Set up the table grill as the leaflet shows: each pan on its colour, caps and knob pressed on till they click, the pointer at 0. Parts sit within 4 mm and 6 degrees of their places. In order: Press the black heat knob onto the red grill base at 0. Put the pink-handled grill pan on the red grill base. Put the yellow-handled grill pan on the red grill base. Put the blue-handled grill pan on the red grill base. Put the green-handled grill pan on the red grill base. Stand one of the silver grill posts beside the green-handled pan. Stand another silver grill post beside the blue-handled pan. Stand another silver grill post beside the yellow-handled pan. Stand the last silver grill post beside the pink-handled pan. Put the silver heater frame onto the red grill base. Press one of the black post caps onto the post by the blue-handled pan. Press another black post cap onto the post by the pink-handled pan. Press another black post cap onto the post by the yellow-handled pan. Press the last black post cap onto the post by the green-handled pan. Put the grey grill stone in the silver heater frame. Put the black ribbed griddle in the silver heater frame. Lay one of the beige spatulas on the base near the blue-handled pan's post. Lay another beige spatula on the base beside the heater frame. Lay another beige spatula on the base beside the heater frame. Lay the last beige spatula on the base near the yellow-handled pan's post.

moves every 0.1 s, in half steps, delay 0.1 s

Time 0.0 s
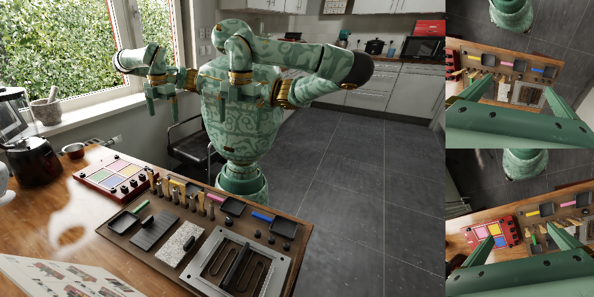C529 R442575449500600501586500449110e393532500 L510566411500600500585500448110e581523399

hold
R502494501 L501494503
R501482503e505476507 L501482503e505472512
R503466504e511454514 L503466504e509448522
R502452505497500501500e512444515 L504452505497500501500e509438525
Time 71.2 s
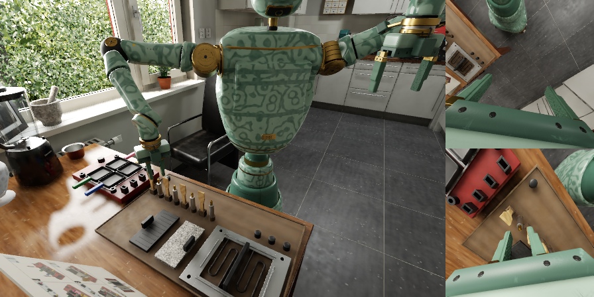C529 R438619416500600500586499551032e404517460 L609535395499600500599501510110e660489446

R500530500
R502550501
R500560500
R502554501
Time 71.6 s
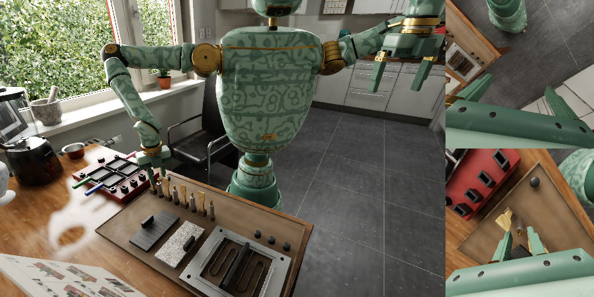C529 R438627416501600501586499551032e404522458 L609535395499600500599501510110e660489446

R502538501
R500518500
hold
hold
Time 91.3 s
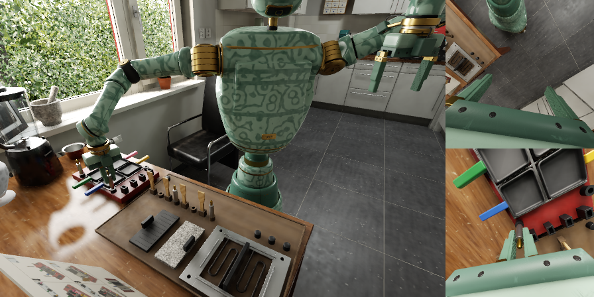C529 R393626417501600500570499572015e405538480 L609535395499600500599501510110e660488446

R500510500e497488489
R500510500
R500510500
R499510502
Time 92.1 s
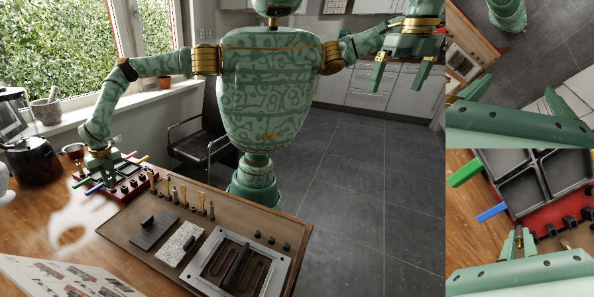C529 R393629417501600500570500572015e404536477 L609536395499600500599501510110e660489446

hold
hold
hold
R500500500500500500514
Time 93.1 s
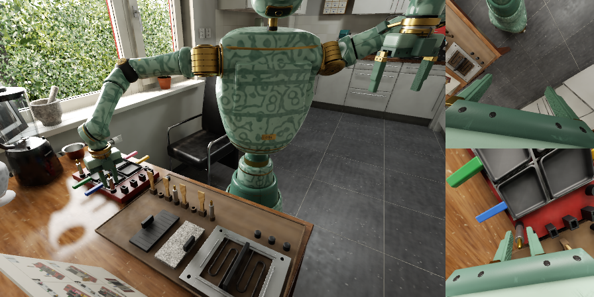C529 R393629417501600500570500572029e405536477 L609535395499600500599501510110e660489446

R502466501e499482511
R508444497e501486521
R516428495500502500503e502490526
R526432493e501492521
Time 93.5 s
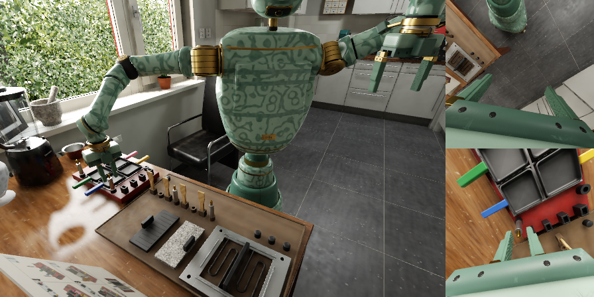C529 R394620416500600500570500572029e405534480 L609536395499600500599501510110e660489446

R537446490
R556468484
R575486476
R596496471e494496463
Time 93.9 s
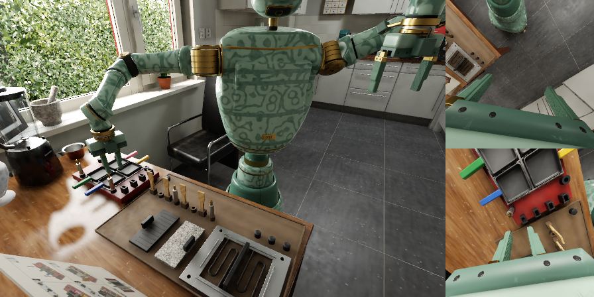C529 R403610413500600500570500571032e405532483 L609535395500600500599501510110e660489446

R610500467e494498450
R618502464e494498434
R619504465e498496422
R618504464
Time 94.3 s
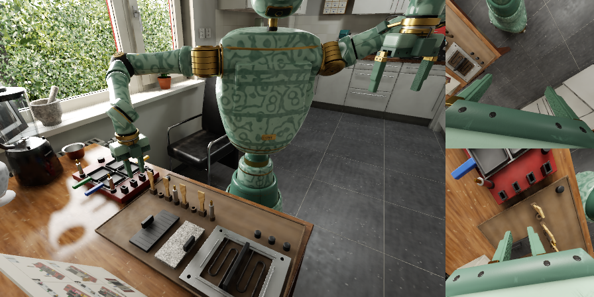C529 R427611406500600500570500571032e404531472 L609536395499600500599501510110e660489446

R618502464
R618502464
R619502465500500500500
R619502465
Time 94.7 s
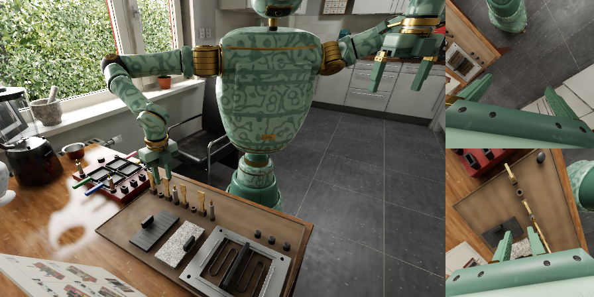C529 R452612399500600500570500571032e405530451 L609535395500600500599500510110e660489446

R618502464e552494378
R612504466
R604504468
R584516476
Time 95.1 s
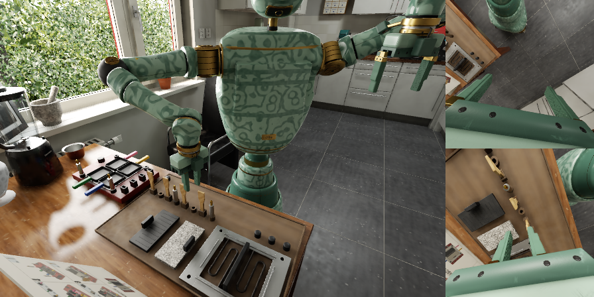C529 R476613392499600501570500571032e416529426 L609536395500600500599500510110e660489446

R564526481
R540530487
R522528491
R509516496
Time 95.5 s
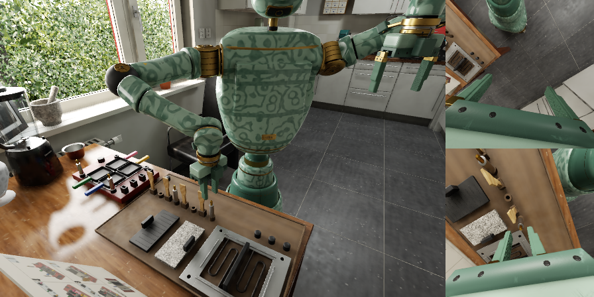C529 R488618388500600501570500571032e427532412 L609536395499600500599501510110e660489446

R503504499
hold
hold
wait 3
R499514502
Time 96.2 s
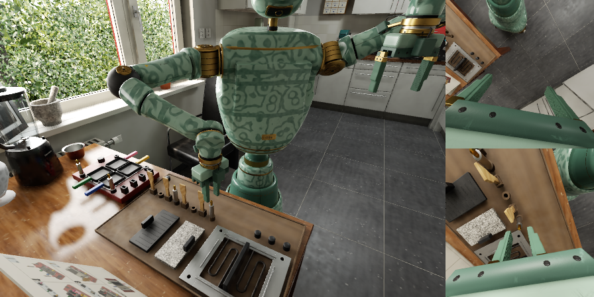C529 R489619388500600501570500571032e428533411 L609536395499600500599501510110e660489446

R499530502
R497550501
R498562499
R500556500
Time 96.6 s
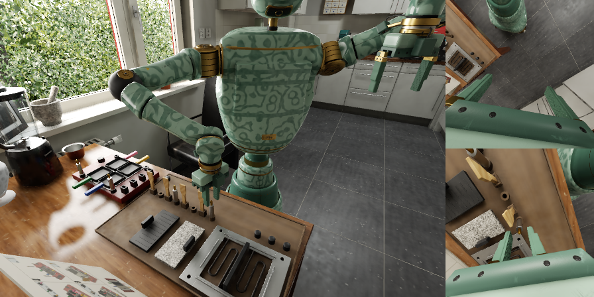C529 R489626388500600501570499571032e429536411 L609535395499600500599501510110e660489446

R500538500
R500518500
hold
hold
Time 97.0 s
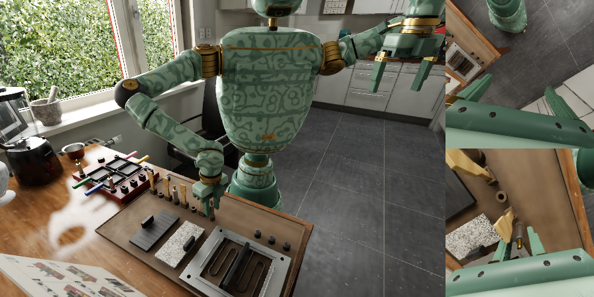C529 R489635388500600501570499571032e431541410 L609536395499600500599501510110e660489446

R499498502500498500468
hold
hold
hold
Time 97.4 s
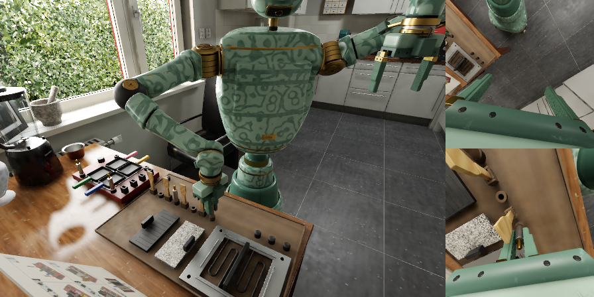C529 R489635388500600501570499572015e431541410 L609536395499600500599501510110e660489446

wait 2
R500484500
R499464502
R496436503
R494414503e478448511
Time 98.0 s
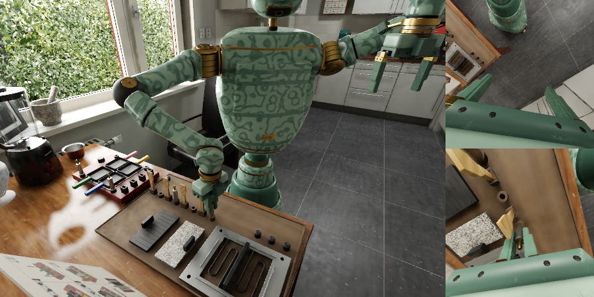C529 R489631388500600500570500572015e430540410 L609536395499600500599501510110e660489446

R490394506
R485386508
R481400510
R476424512
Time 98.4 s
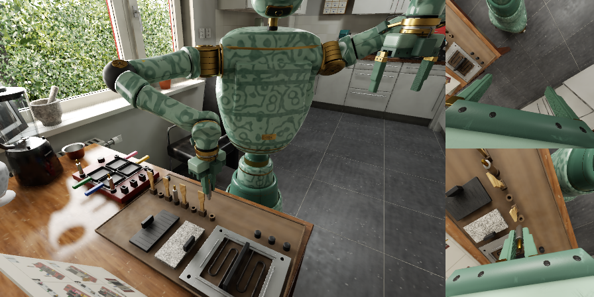C529 R487610389500600500570500572015e424528415 L609536395499600500599501510110e660489446

R464454517
R449478525
R423496539
R405506552
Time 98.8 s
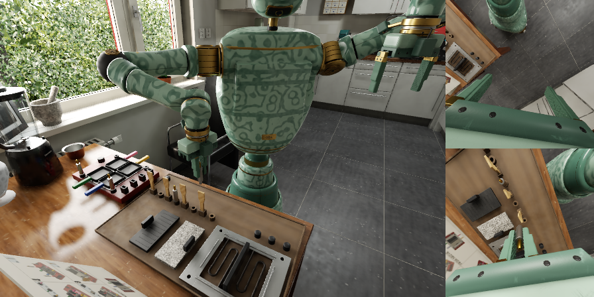C529 R479599392500600500570500572015e417524424 L609536395499600500599501510110e660489446

R395512563
R393512571
R395512576502502501500
R400514581e491528657
